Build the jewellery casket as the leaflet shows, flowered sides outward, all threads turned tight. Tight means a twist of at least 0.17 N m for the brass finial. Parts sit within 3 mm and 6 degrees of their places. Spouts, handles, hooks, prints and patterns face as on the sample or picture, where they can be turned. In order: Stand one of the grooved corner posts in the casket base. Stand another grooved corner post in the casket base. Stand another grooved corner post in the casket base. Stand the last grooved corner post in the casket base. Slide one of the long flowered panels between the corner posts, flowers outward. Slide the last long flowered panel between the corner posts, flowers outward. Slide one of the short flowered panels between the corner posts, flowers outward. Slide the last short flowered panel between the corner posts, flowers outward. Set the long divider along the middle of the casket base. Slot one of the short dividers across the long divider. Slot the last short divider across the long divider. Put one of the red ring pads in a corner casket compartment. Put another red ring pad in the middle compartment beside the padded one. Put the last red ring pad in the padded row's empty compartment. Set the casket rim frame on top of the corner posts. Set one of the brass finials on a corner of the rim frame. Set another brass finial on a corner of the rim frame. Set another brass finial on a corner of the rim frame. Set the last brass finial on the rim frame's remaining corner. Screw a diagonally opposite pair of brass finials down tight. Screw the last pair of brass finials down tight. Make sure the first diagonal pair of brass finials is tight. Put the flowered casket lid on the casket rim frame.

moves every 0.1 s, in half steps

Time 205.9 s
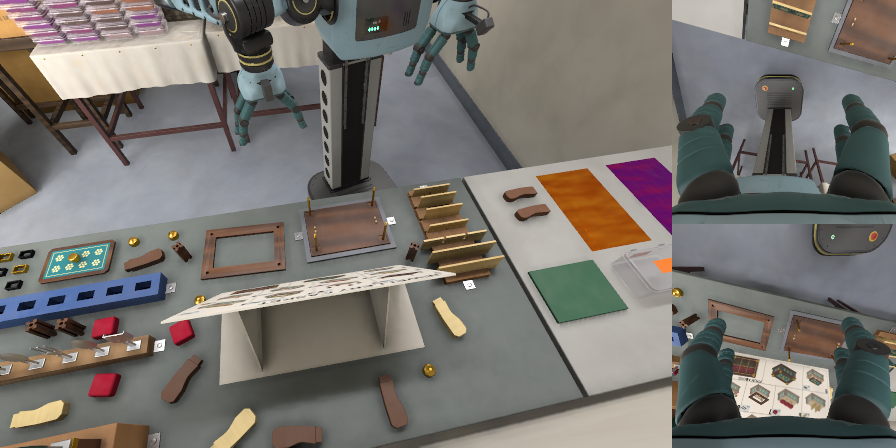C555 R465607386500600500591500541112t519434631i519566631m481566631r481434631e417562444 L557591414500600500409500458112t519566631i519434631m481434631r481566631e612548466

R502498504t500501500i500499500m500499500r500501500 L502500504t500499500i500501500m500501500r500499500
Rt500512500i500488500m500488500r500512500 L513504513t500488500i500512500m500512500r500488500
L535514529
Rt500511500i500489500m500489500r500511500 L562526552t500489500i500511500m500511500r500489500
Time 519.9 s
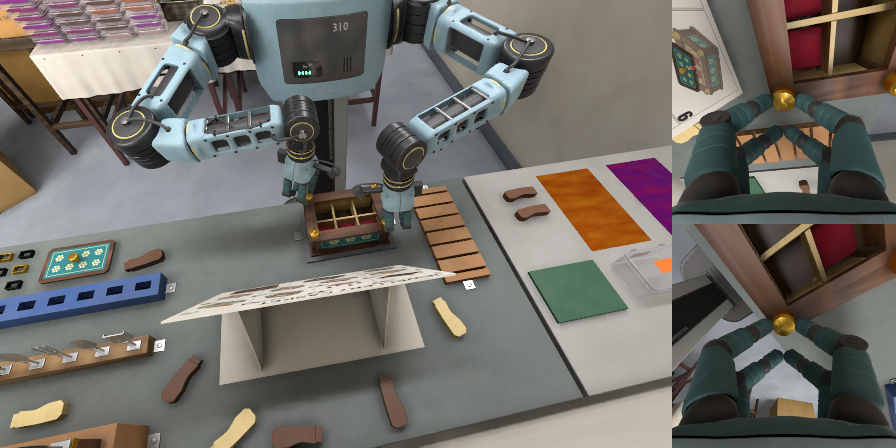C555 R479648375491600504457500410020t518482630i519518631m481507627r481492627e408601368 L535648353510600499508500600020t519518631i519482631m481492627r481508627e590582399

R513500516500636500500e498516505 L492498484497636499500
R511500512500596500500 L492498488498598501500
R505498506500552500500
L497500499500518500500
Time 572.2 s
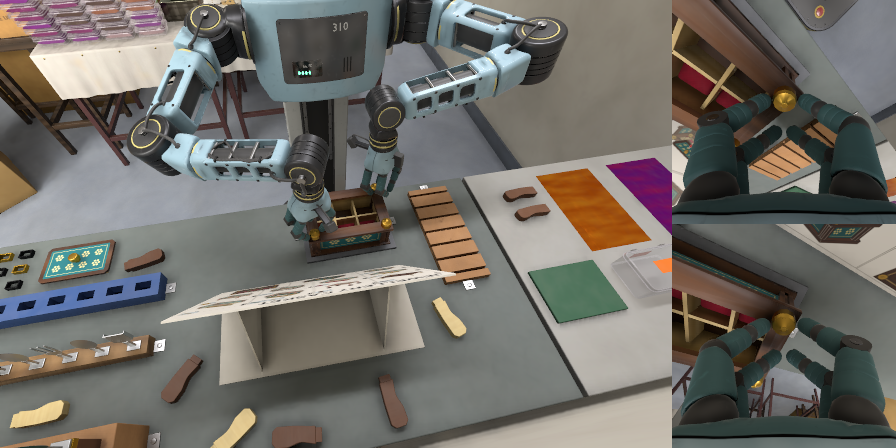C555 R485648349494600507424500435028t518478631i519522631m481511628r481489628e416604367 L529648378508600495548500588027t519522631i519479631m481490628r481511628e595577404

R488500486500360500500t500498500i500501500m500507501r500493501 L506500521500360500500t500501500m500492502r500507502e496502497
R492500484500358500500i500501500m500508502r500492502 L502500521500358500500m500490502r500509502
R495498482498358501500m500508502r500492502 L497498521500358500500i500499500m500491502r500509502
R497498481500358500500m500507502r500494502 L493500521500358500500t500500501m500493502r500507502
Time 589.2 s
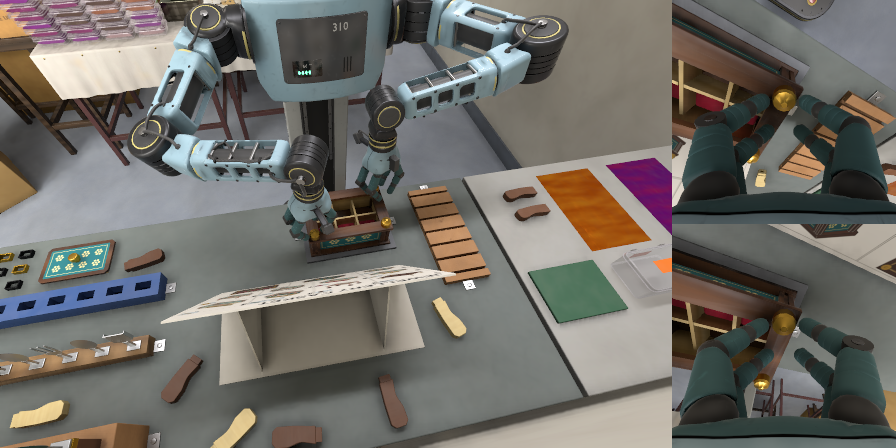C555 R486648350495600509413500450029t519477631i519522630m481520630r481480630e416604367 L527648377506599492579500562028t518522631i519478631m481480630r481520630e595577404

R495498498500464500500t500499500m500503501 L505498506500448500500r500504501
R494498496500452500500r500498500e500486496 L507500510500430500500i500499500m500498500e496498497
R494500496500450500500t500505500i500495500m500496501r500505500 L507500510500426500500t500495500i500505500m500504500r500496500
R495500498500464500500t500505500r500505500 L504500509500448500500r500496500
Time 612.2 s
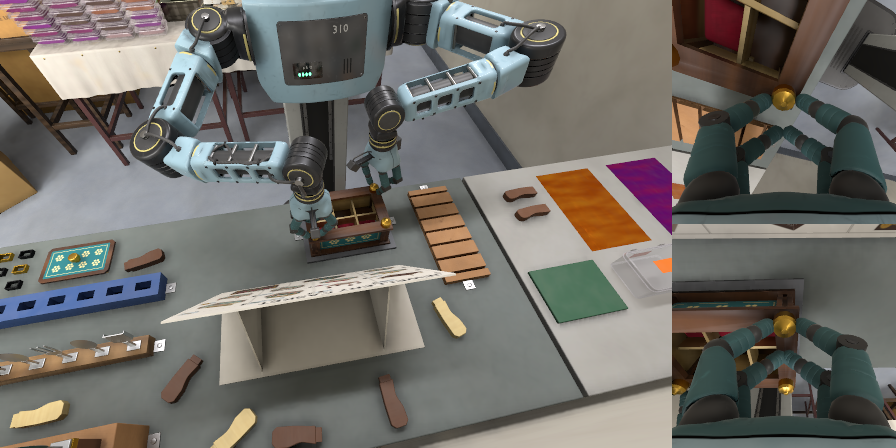C555 R487649350499600509402501482017t518484630i519517630m481505626r481495626e415606367 L528649384508600505446500584023t519519630i519480631m481492627r481507627e595578404

Ri495457467
Rt501524489i495457467
Ri495457467 Li500499500m500492502r500510502
Ri495457467 L501500502500502500500t500501501i500499500m500490503r500512503
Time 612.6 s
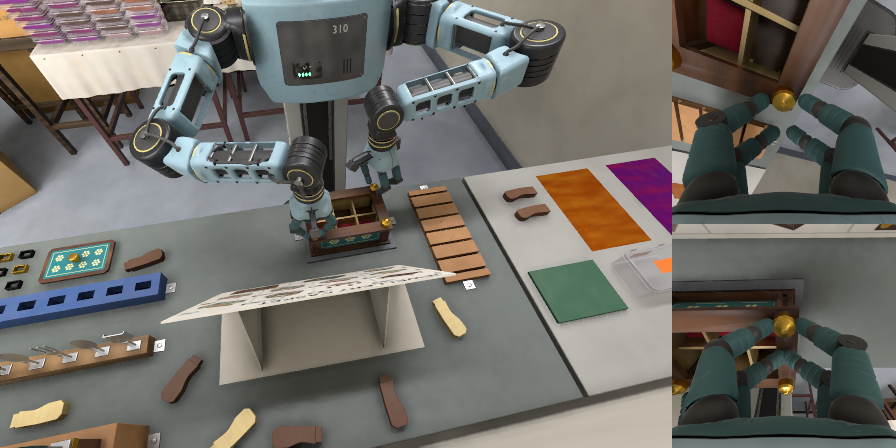C555 R487649350500600509402501482017t518484630i519517630m481505626r481495626e415606367 L528648383508600505446500584027t519521630i519478631m481486628r481513628e595578404

Ri495457467 L501500502500508500500i500499500m500490503r500512503
Ri495457467 L503500501500514500500t499498501i500505500m500499503r500501503
Ri495457467 L502500499500514500500t499497501i500505500m500501502r500499502
Ri495457467 Lt500496500m500503501r500497501
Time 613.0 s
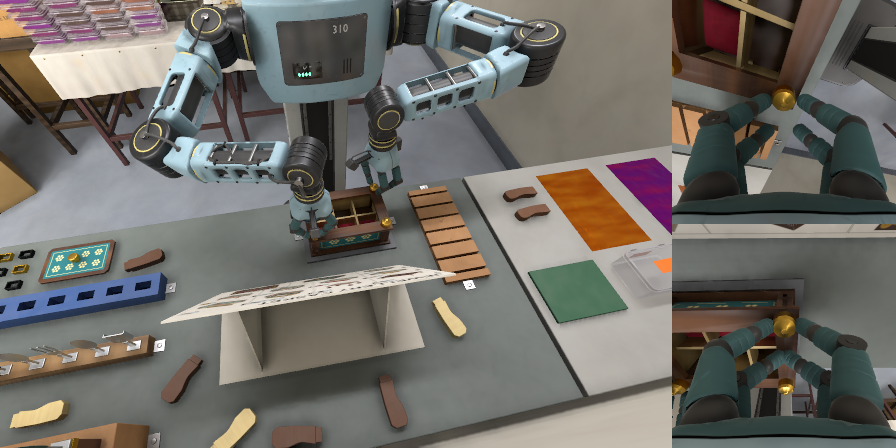C555 R487649350500600509402501482017t518484630i519517630m481505626r481495626e415606367 L529648383509600504452500588023t518520631i519480631m481482631r481518631e595578404

Ri495457467 Lt500496500i500499500m500502500r500498500
Ri495457467 Lt500498499i500505498m500504498r500496498
Ri495457467 L501502502t500495498i500510497m500509497r500491497
Ri495457467 Lt500493497i500514495m500512495r500488495
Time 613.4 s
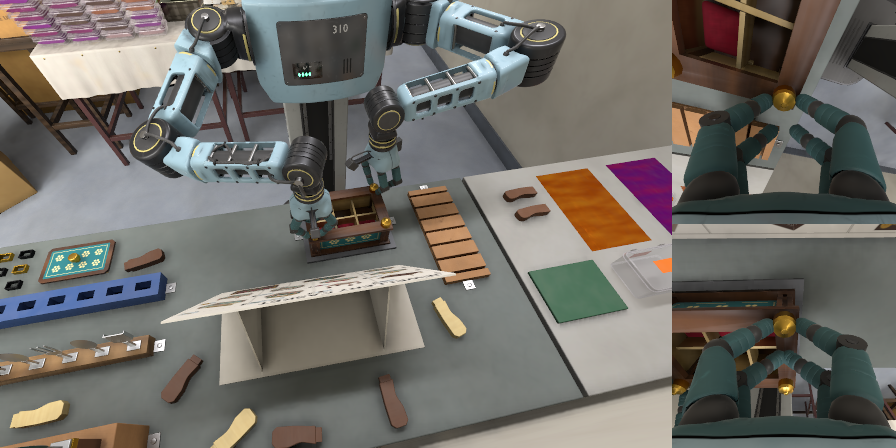C555 R487649350500600509402501482017t518484630i519517630m481505626r481495626e415606367 L529649383509600504453500588020t519518631i519482631m481488629r481512629e595578404

Ri495457467 L501504502500502500500
Ri495457467 L499506503t500492498i500513496m500506498r500494498
Ri495457466
Ri495457466
Ri495457466
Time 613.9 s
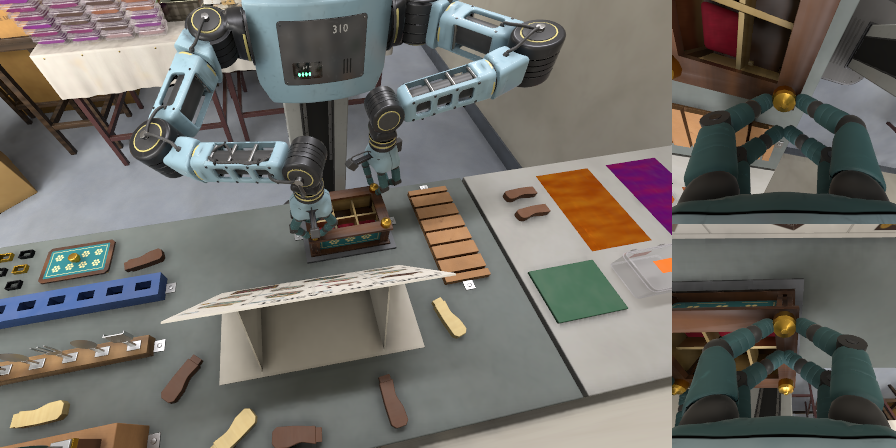C555 R487649350500600509402501482017t518484630i519517630m481505626r481495626e415606367 L529649383509600504454501589019t519518630i519482630m481494627r481506627e595579404

Ri495457467
Rt501524490i495457466
Ri495457466
Ri495457466 Lt500485494i500524490m500513493r500487493
Ri495457466 Lt500476488i500536479m500525483r500475483
Ri495457466 L501506502t500472485i500541473m500529478r500471478
Ri495457466 Li500541472
Ri495457466 Li500541473
Ri494457466 Lm500528479r500472479
Ri494457466 L501504502502502499500
Ri494457466
Ri494457466 L501504502502504499500
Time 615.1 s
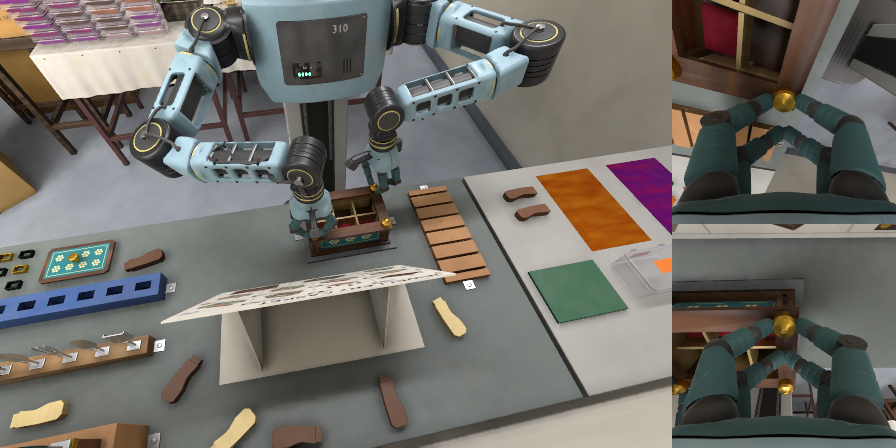C555 R487649350500600509402501482017t518484630i519517630m481505626r481495626e415606367 L529649383509600503454501589018t519517630i519483630m481495627r481505627e595579404

Ri494457466 L500504500502508499500
Ri494457466 L500504500502512499500
Ri494457466 L500504500502516499500
Ri494457466 L502504499502520499500
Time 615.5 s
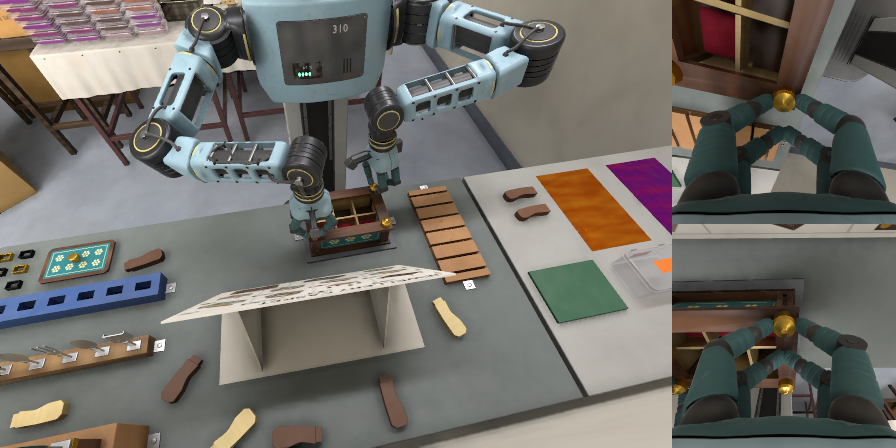C555 R487649350500600509402501482017t518484630i519517630m481505626r481495626e415606367 L529649383509600503459501591018t519517630i519483630m481495627r481505627e595579404

Ri494457466 L501504497502522499500
Ri494457466 L501504497502524499500
Ri494457466 L501504497502524499500
Ri494457466 L499504498500524500500
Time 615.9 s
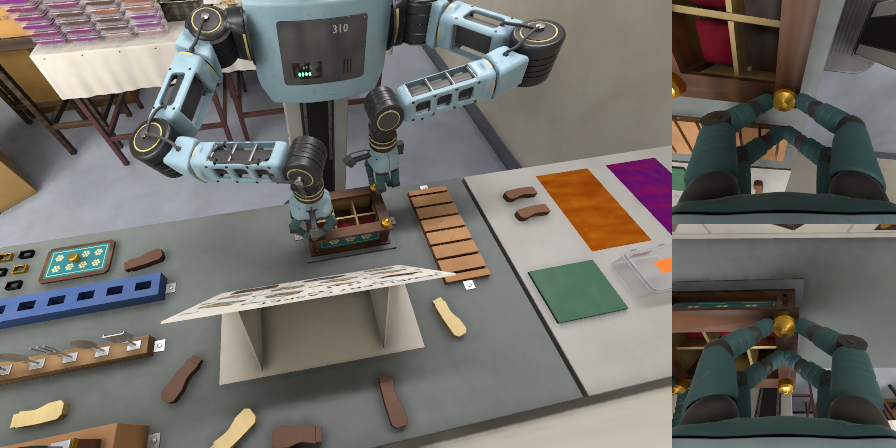C555 R487649350500600509402501482017t518484630i519517630m481505626r481495626e415606367 L529649382510599502471501596018t520517630i519483630m481495627r481505627e595578404

Ri494457466 L499504498500524500500
Ri494457466 L499504498500520500500
Ri494457466 L499504498502514499500
Ri494457466
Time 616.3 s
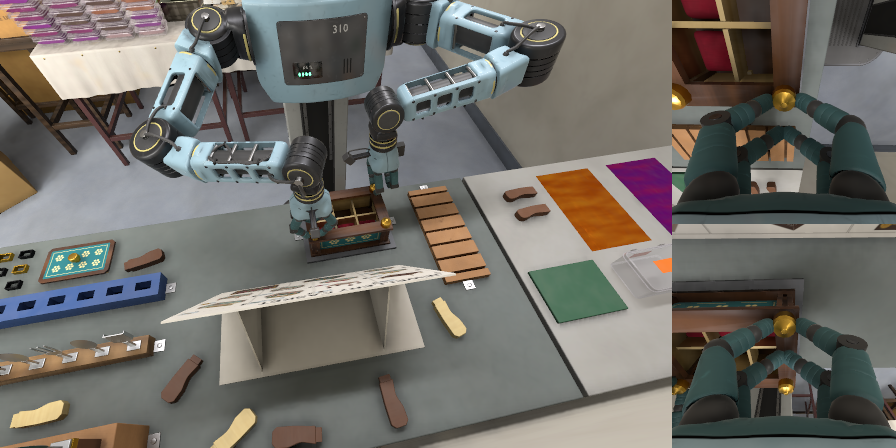C555 R487649350500600509402501482017t518484630i519517630m481505626r481495626e415606367 L529649382510600501481501598017t520517630i519483630m481495627r481505627e595578404

Ri494457466 L498504501
Ri494457466
Ri494457466
Ri494457466 Lt499479490i501533482m500522485r500478485
Ri494457466 L496500502500500500500t500492498i500512496m500508496r500492496
Ri494457466 L496496502500496500500t500501500i500499500m500499500r500501500
Ri494457466 L496494502t500503500i500497500m500497500r500503500
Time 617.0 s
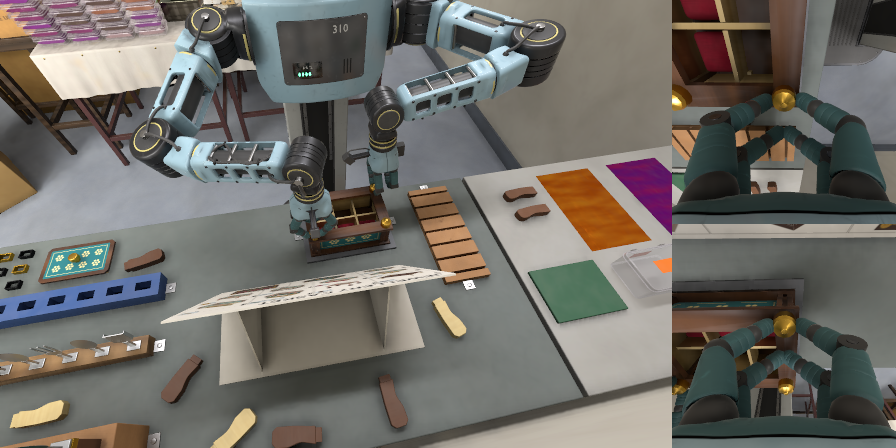C555 R487649350500600509402501482017t518484630i519517630m481505626r481495626e415606367 L529649382510600501481501598020t520518630i519482631m481494627r481506627e595578404

Ri494457466 Lt500504500i500496500m500496500r500504500
Ri494457466
Ri494457466 Lm500496501r500504501
Ri494457466 Lt499501500m500490502r500510502
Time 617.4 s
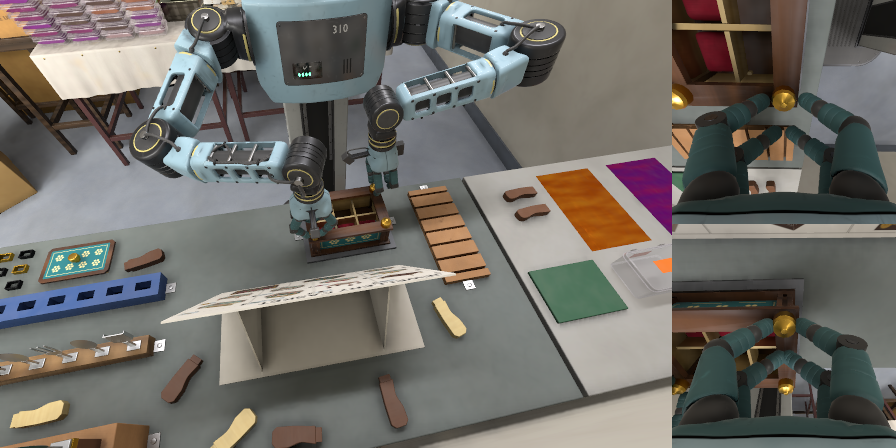C555 R487649350500600509402501482017t518484630i519517630m481505626r481495626e415606367 L529648382510599501480501598028t520522630i519478631m481490627r481510627e595578404

Ri494457466 Li500499500m500489503r500511503
Ri494457466 Lt499501501m500490503r500510503
Ri494457466 L501500502500496500500t499501501m500493502r500507502
Ri494457466 L500500504501476502500
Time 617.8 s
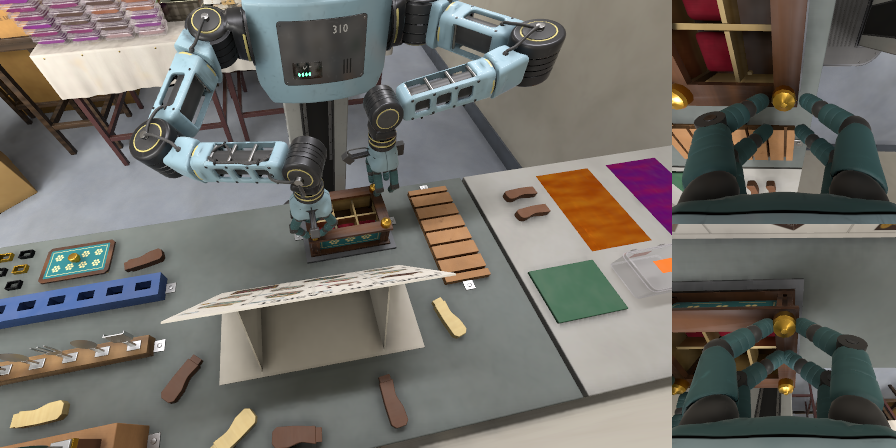C555 R487649350500600509402501482017t518484630i519517630m481505626r481495626e415606367 L529648382510599501480501598029t519523631i519477631m481479630r481521630e595578404

Ri494457466 L499500507501456502500t499495500i500504500m500504500r500496500
Ri494457466 L499500507500460500500t500495500m500504500r500496500
Ri494457466 Lt500495500
Ri494457466 Lt500499500i500504501m500503501r500497501
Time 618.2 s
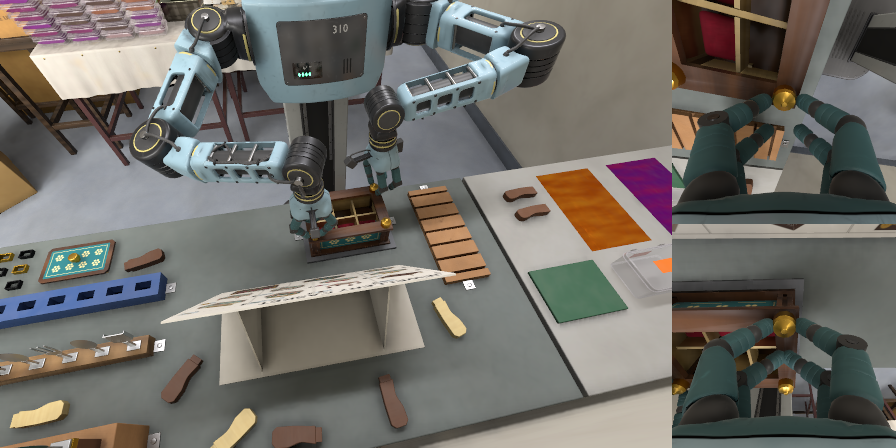C555 R487649350500600509402501482017t518484630i519517630m481505626r481495626e415606367 L529648383509600503460501592023t519519631i519480631m481481631r481518631e595579404

Ri494457466 Lt500498499i500502499m500502499r500498499
Ri494457466 L501502502t500494498i500507498m500507498r500493498
Ri494457465 L501504502t500491497i500512496m500511496r500489496
Ri494457465 L501506502i500512496
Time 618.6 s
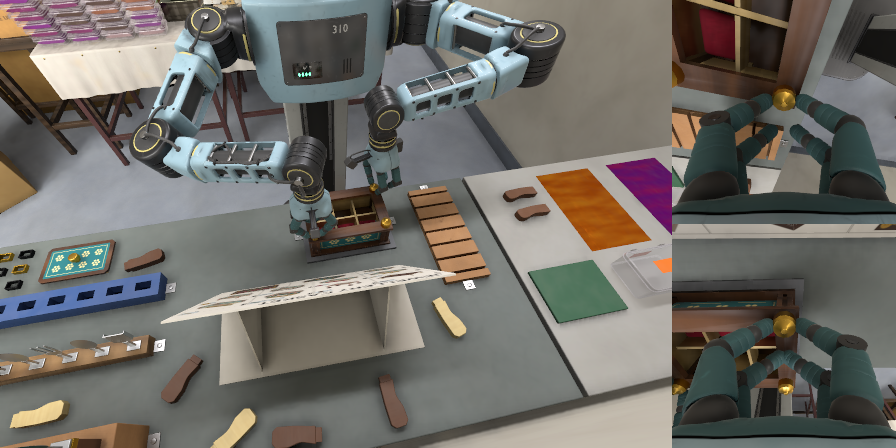C555 R487649350500600509402501482017t518484630i519517630m481505626r481495626e415606367 L529649383509600503460501592020t518518631i519482631m481487629r481512629e595579404

Ri494457465 L501506502t500491497i500513495m500508497r500492497
Ri494457466 Li500513496m500504499r500496499
Ri494457466
Ri494457465
Ri494457465
Ri494457465
Ri494457465 L500504500
Ri494457465 Lt500484494i500523490m500512494r500488494
Ri494457465 L500506500502502499500t500475488i500536479m500524484r500476484
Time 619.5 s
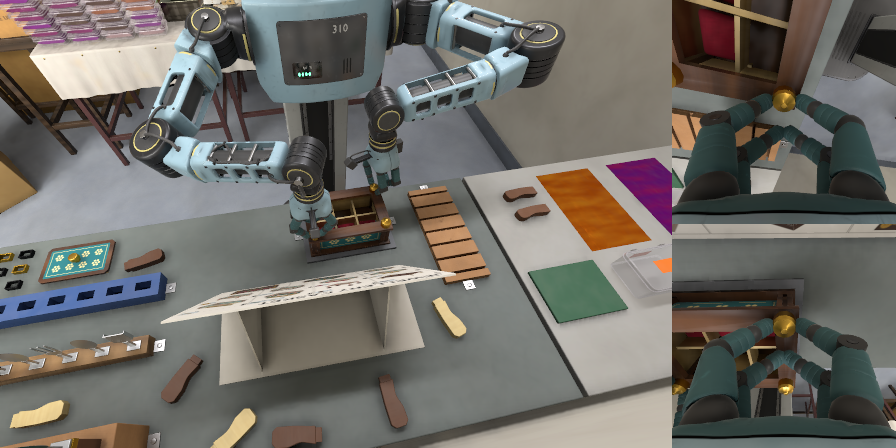C555 R487649350500600509402501482017t518484630i519517630m481505626r481495626e415606367 L529649383509600503460501592019t518517630i519482630m481494627r481506627e595579404

Ri494457465 Lt500471485i500540474m500528479r500472479
Ri494457465 Lt500470484i500541473m500528479r500472479
Ri494457465
Ri494457465 L501504502500502500500
Ri494457465 L501504502500504500500
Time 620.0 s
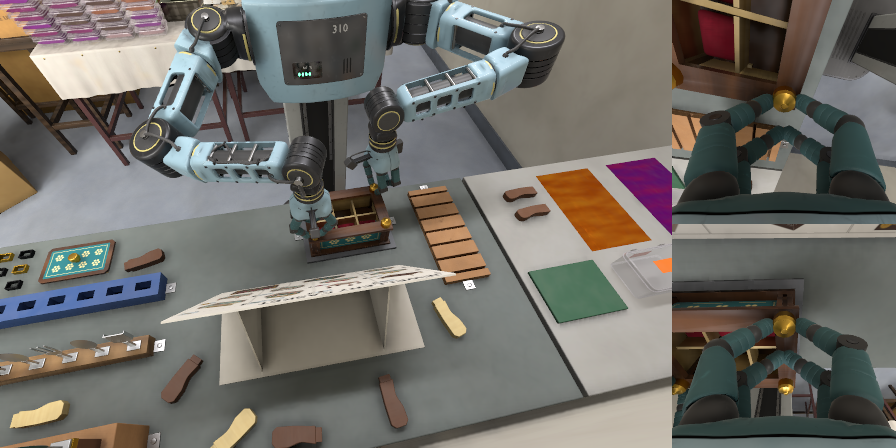C555 R487649350500600509402501482017t518484630i519517630m481505626r481495626e415606367 L529649383509600503461501592018t518517630i519483630m481495627r481505627e595579404

Ri494457465 L500504500500506500500
Ri494457465 L500504500502510499500
Ri494457465 L500504500502516499500
Ri494457465 L502504499502520499500
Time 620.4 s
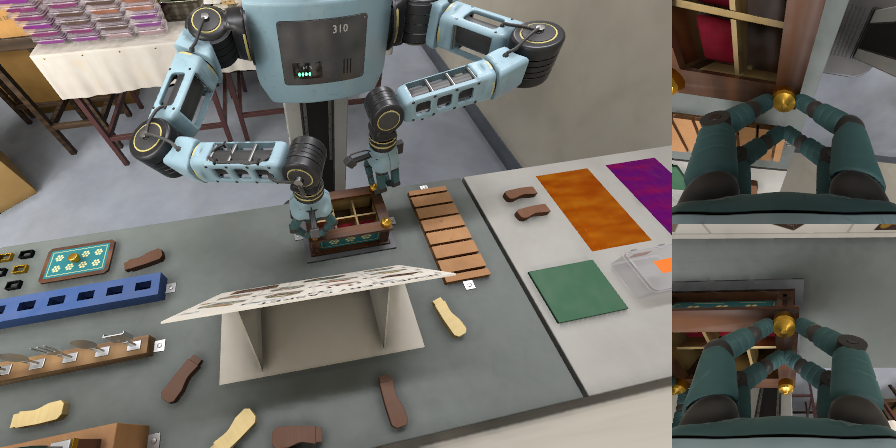C555 R487649350500600509402501482017t518484630i519517630m481505626r481495626e415606367 L529649383509600502466501594017t519517630i519483630m481495627r481505627e595579404

Ri494457465 L501504497502522499500
Ri494457465 L501504497502524499500
Ri494457465 L499504498502524499500
Rt501523490i494457465 L499504498502526499500
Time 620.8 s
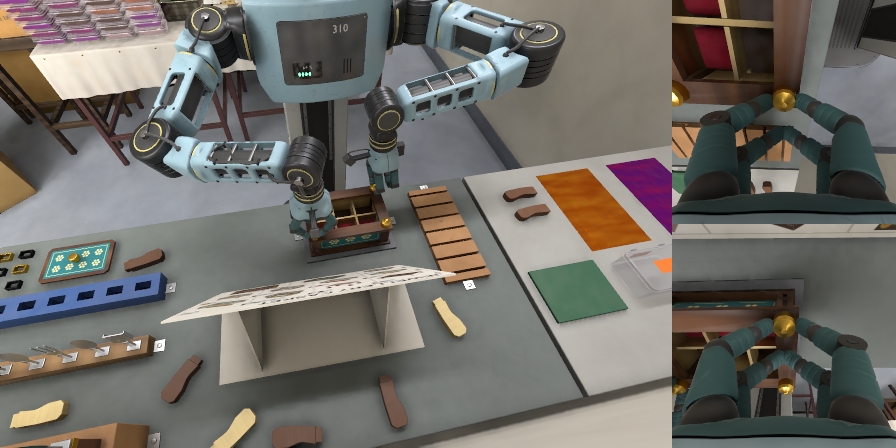C555 R487649350500600509402501482017t518484630i519517630m481505626r481495626e415606367 L529649382510600501478501598017t519517630i519483630m481495627r481505627e595579404

Ri494457465 L498504496500526500500e496494497
Ri494457465 L499504498500522500500
Ri494457465
Ri494457465
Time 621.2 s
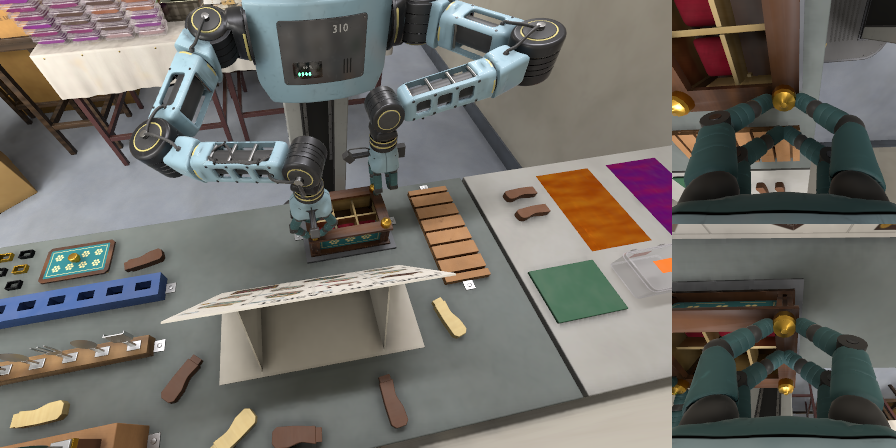C555 R487649350500600509402501482017t518484630i519517630m481505626r481495626e415606367 L529649382510600500488501599017t520517630i519483630m481495627r481505627e595578404

Ri494457465
Ri494457465 L498504501502504499500
Ri494457465
Ri494457465
Ri494457465 Lt499478490i501533482m500522486r500478486
Ri494457465 L496500502500500500500t500492497i500512496m500508496r500492496
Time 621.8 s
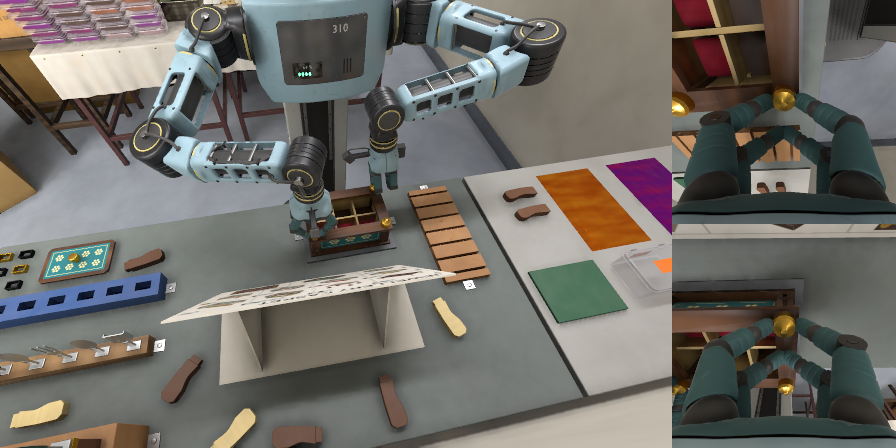C555 R487649350500600509402501482017t518484630i519517630m481505626r481495626e415606367 L529649382510600501489500599018t520517630i519483630m481495627r481505627e595578404

Ri494457465 L496494502500498500500t500501500i500499500m500499500r500501500
Ri494457465 L496494502500498500500t500503500i500497500m500497500r500503500
Ri494457465 Lt500505500i500496500m500495500r500505500
Ri494457465 Lt499506500i500495500m500489502r500511502
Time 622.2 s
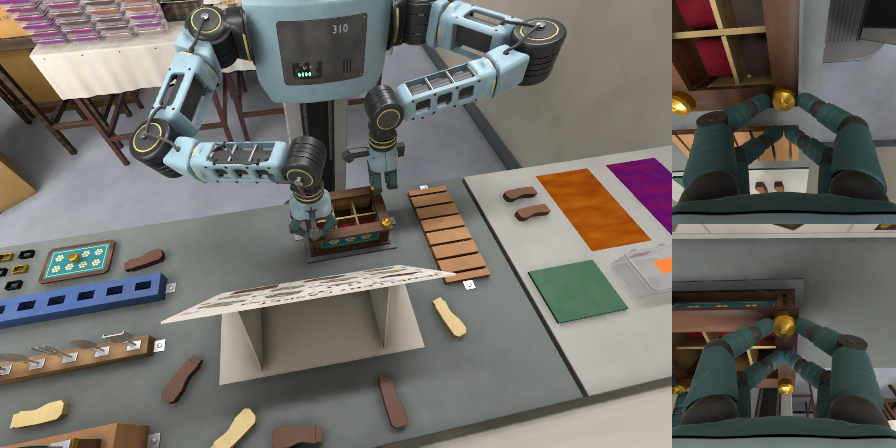C555 R487649350500600509402501482017t518484630i519517630m481505626r481495626e415606367 L529648382510600501487500599026t520521630i519479630m481491627r481509627e595578404

Ri494457465 Lt499504500i500495500m500488503r500513503
Ri494457465 Lt499501501i500499501m500489503r500511503
Ri494457465 L499500503500492500500m500492502r500507502
Ri494457465 L499500507500458500500i500501500r500504501
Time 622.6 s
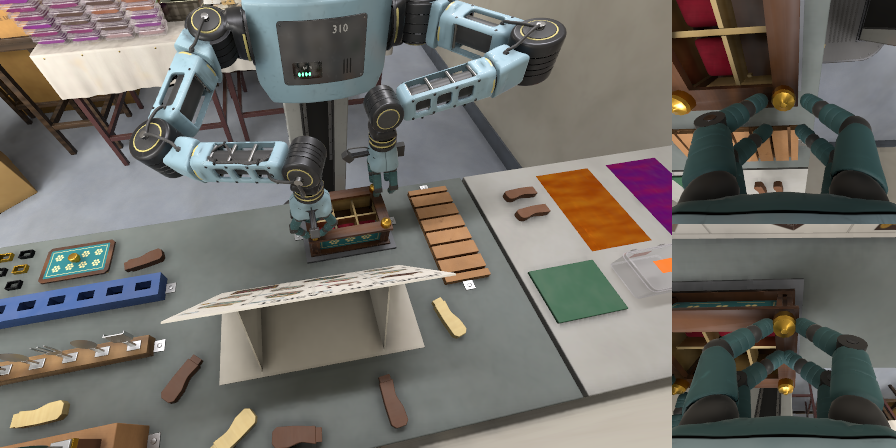C555 R487649350500600509402501482017t518484630i519517630m481505626r481495626e415606367 L529648382510600501484500599031t519524631i519476631m481479630r481521630e595578404

Ri494457465 L497500513500418500500r500503501
Ri494457465 L495500516500390500500
Ri494457465 L491500518500384500500t500494500i500505500m500504500r500496500
Ri494457465 L493500513500416500500r500495500
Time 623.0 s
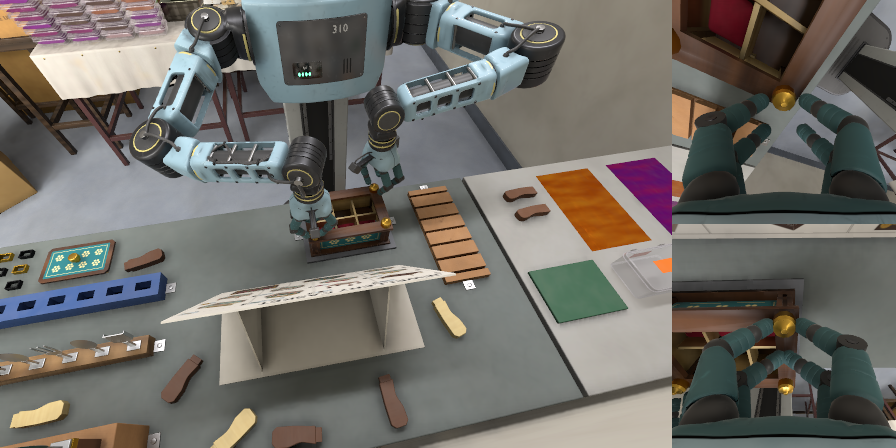C555 R487649350500600509402501482017t518484630i519517630m481505626r481495626e415606367 L528648384507600506431500573026t519520631i519479631m481479631r481521631e595579404

Ri494457465 Lt500494500r500495500
Ri494457465 Lt500499499i500504500m500504500r500496500
Ri493457465 Lt500496499i500504499r500497499
Ri493457465 L500502500t500493497i500509497m500507497r500493497
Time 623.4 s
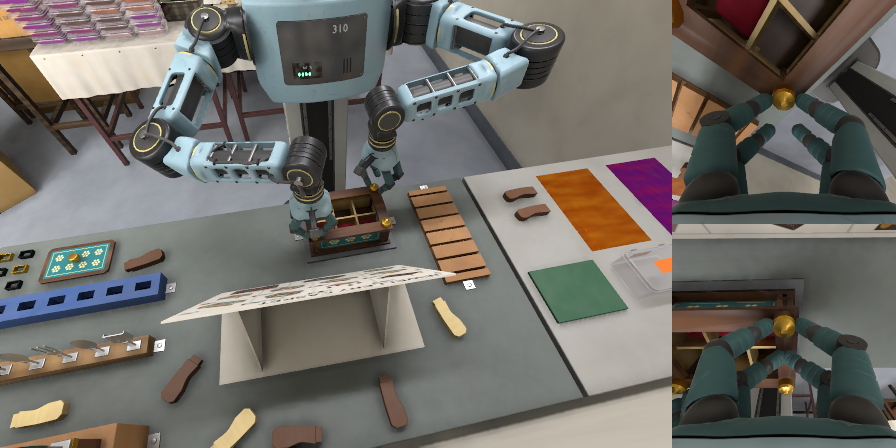C555 R487649350500600509402501482017t518484630i519517630m481505626r481495626e415606367 L528648385506600507423500564021t519518631i519481631m481483631r481516631e595580404

Ri493457465 L500504500t500490497i500513495m500510496r500489496
Ri493457465 L501506502
Ri493457465 L501506502e500496500
Ri493457465 L501506502500502500500r500498499
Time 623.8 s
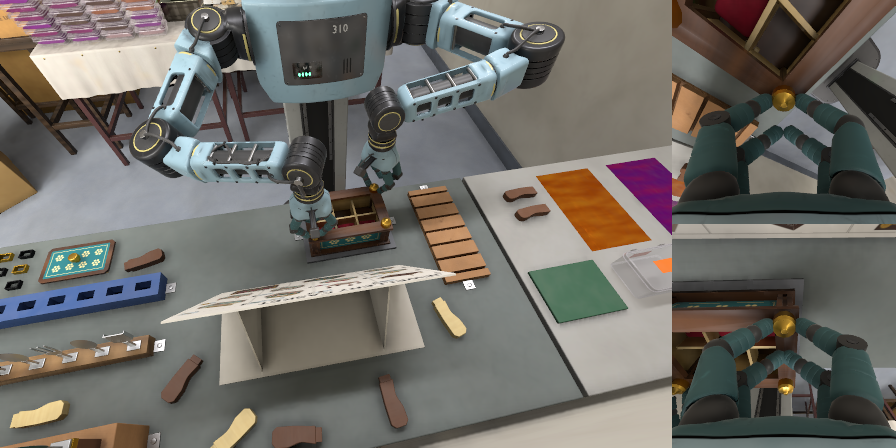C555 R487649350500600509402501482017t518484630i519517630m481505626r481495626e415606367 L528649385506600507423500564020t519518631i519482631m481492627r481507627e595580404

Ri493457465
Ri493457465
Ri493457465
Ri493457465
Ri493457465
Ri493457465 Lt500485494i500523490m500511495r500490495
Ri493457465 Lt500475487i500535479m500523485r500477485
Ri493457465 Lt500472485i500540474m500527481r500473481
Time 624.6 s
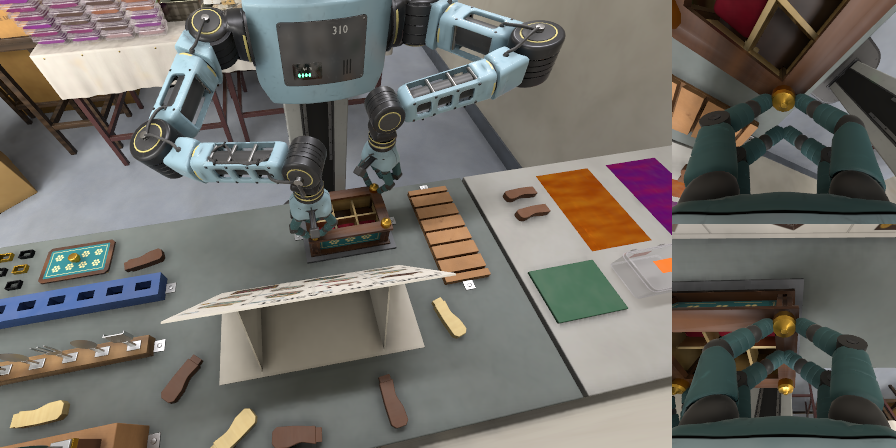C555 R487649350500600509402501482017t518484630i519517630m481505626r481495626e415607367 L528649385506600507424500565018t519516630i519482630m481495626r481505626e595579404

Ri493457465 Lt500471484i500541473m500527481r500473480
Ri493457465 L500504500t500472485
Ri493457465
Ri493457464 L500504500500504500500
Ri493457464 L502504499500506500500
Ri493457464 L502504499500510500500
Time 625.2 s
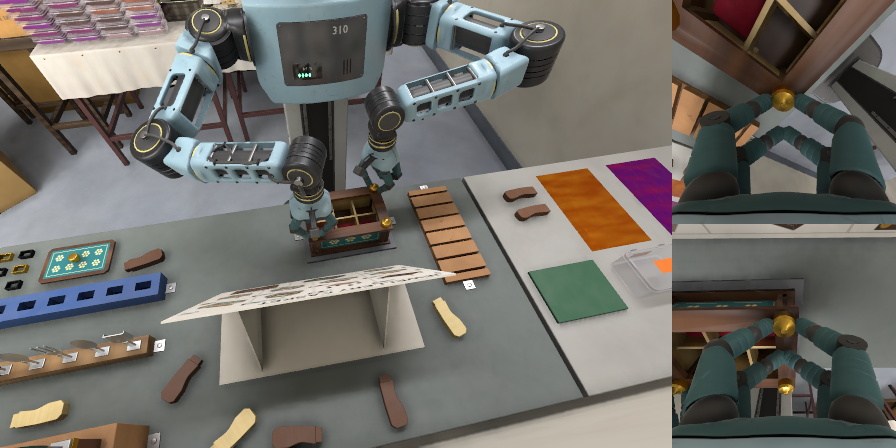C555 R487649350500600509402501482017t518484630i519517630m481505626r481495626e415607367 L528649385506600507425500566017t519516630i519482630m481495626r481505626e595579404

Ri493457465 L501504497502514499500
Ri493457465 L501504497502520499500
Ri493457464 L501504497502522499500
Ri493457464 L501504497500524500500
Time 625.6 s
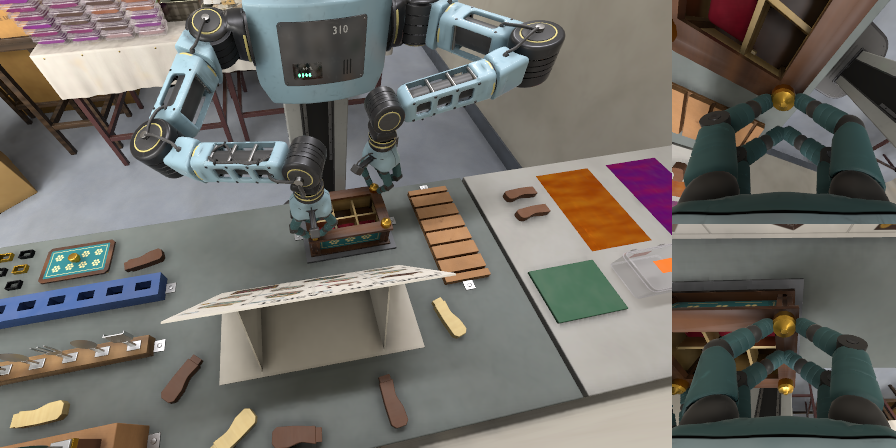C555 R487649350500600509402501482017t518484630i519517630m481505626r481495626e415607367 L528649385508600506433500574017t520516630i519483630m481495626r481505626e595579404

Ri493457464 L501504497500524500500
Ri493457464 L501504497500526500500
Ri493457464 L501504497500526500500
Ri493457464 L501504497502522499500
